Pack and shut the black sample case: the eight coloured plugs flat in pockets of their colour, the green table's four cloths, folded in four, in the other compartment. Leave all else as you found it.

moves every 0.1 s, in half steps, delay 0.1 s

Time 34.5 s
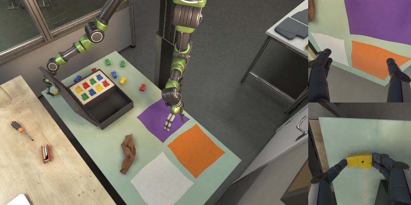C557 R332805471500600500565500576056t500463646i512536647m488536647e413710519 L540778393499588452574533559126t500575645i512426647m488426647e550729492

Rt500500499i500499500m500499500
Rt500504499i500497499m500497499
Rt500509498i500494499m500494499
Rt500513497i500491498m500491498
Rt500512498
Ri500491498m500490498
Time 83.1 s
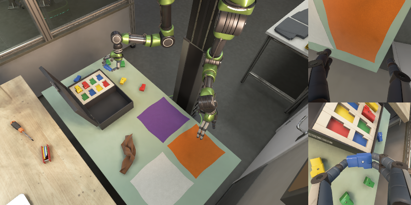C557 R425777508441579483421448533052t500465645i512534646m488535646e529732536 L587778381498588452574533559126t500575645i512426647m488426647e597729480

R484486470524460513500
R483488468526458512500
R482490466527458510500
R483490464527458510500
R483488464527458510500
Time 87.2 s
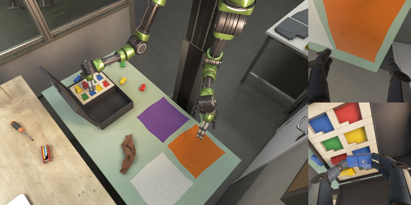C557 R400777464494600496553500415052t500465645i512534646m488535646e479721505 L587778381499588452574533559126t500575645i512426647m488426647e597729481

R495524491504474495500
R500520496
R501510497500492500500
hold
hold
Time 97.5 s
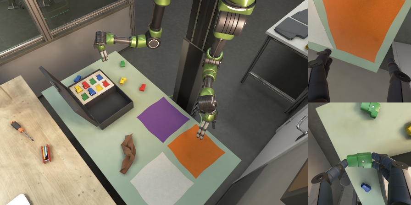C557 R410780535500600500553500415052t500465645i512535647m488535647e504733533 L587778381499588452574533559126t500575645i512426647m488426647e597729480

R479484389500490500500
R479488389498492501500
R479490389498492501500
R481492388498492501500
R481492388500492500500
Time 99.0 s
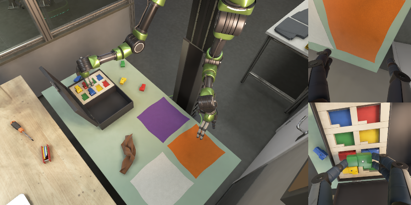C557 R394776467500600500567500426052t500465645i512535647m488535647e475719505 L587778381499588452574533559126t500575645i512426647m488426647e597729481

R471524422
R481532449
R493526476
hold
hold
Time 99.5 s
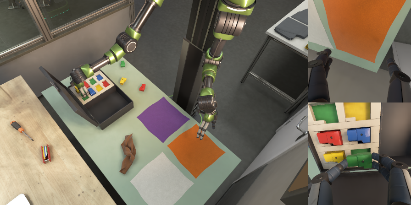C557 R388781452501600501569500427052t500465645i512535647m488535647e465707493 L587778381499588452574533559126t500575645i512426647m488426647e597729481

R501500502498500501500
hold
hold
R503512501
R505524501
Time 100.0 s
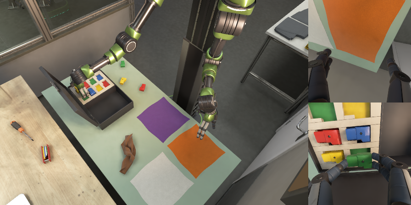C557 R388782452500600500569500427052t500465645i512535647m488535647e465707493 L587778381499588452574533559126t500575645i512426647m488426647e597729481

R505528501
R504524502
R501518502
R501516502
hold
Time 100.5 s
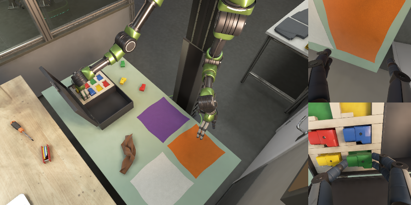C557 R388787452500600500569500427052t500465645i512535647m488535647e464706492 L587778381499588452574533559126t500575645i512426647m488426647e597729481

hold
R504504502
hold
hold
hold
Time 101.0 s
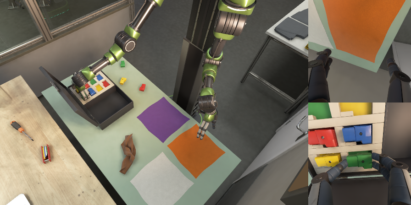C557 R388787452500600500569500427052t500466645i512535647m488535646e463705492 L587778381498588452574533559126t500575645i512426647m488426647e597729481

R504500502
R505496504
R507498503
hold
R504502502
R504502502
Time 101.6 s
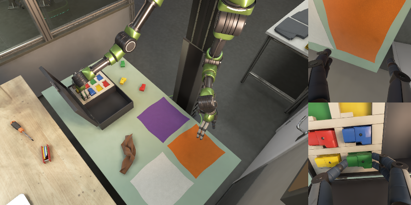C557 R388787452500600500569500427052t500465645i512535647m488535646e464706492 L587778381499588452574533559126t500575645i512426647m488426647e597729481

hold
R501500502
hold
hold
hold
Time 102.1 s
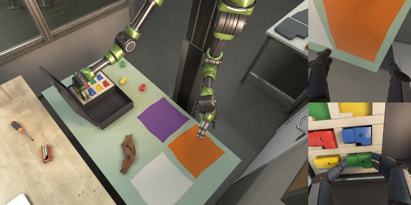C557 R388788452500600500569500427052t500465645i512535647m488535646e464706492 L587778381499588452574533559126t500575645i512426647m488426647e597729481

hold
Rt500506499i500495499m500496500
Rt500500501i500499500m500499500
Rt500498500i500502500m500501500
Rt500497500i500503500m500503500
Rt500497500i500504500m500504500
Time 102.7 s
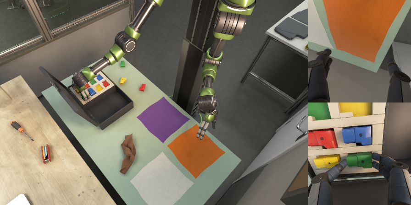C557 R388788452500600500569500427055t500464646i512536647m488536647e464706492 L587778381499588452574533559126t500575645i512426647m488426647e597729481

Rt500497500
hold
hold
R503496501t500499500
R503490501
R503482501
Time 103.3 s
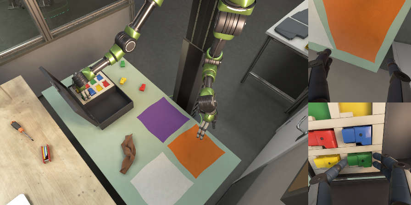C557 R388788452500600500569500427062t500460646i512539647m488539647e464706492 L587778381499588452574533559126t500575645i512426647m488426647e597729481

R501472502
R502466503
R502462503
R504468502
hold
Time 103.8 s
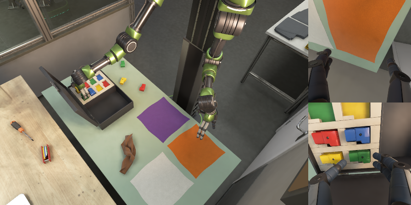C557 R388782452500600500569500427063t500460646i512539647m488539647e466708493 L587778381499588452574533559126t500575645i512426647m488426647e597729481

R503488501
hold
hold
hold
R510494517500502500500t500496500i500504500m500504500
R522490536500506500500t500493500i500507500m500507500
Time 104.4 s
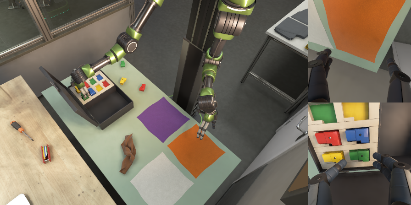C557 R389780452500600500569500427063t500460646i512539647m488539647e466708494 L587778381499588452574533559126t500575645i512426647m488426647e597729481

R538484563500510500500
R551482584500516500500
R559484598500518500500
R562488603500522500500
R561494605500522500500
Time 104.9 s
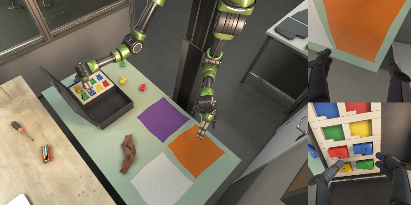C557 R395778464500600499563500422076t500453646i512546647m488546647e475718503 L587778381499588452574533559126t500575645i512426647m488426647e597729481

R561498605502522499500
R560500606502522499500
R560502606502522499500
R560502606500522500500
R560502606500522500500
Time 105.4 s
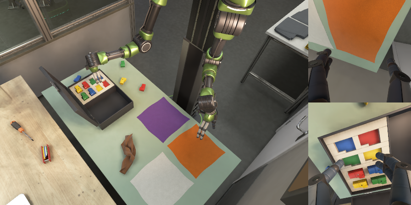C557 R409777487500600500549500413076t500453646i512546647m488546647e491729520 L587778381499588452574533559126t500575645i512426647m488426647e597729481

R559504605500520500500
R560504604502520499500
R560504604502520499500
R561504605502522499500
R561506605502520499500
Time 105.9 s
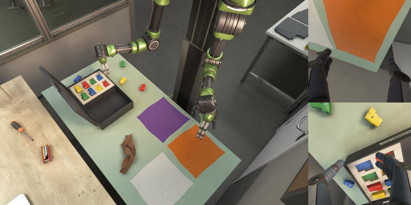C557 R420778506500600499537500407076t500453646i512546647m488546647e503732528 L587778381499588452574533559126t500575645i512426647m488426647e597729481

R563508604500520500500
R562510603500520500500
R564514602500518500500
R563522600502518499500
R562534595502516499500
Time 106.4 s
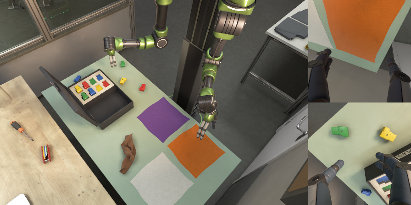C557 R433780529500600499523499403076t500453646i512546647m488546647e521733536 L587778381499588452574533559126t500575645i512426647m488426647e597729480

R557552587503514501500
R549566573501510502500
R535570551
R520564530500504500500
R510544513
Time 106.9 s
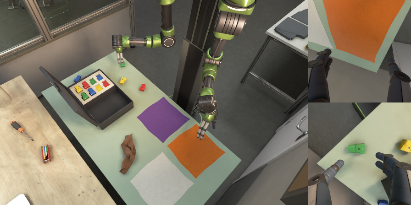C557 R443790544500600499515499401076t500453646i512546647m488546647e531732536 L587778381498588452574533559126t500575645i512426647m488426647e597729480

R503524505
hold
hold
hold
R503506501
R503516501500498500500
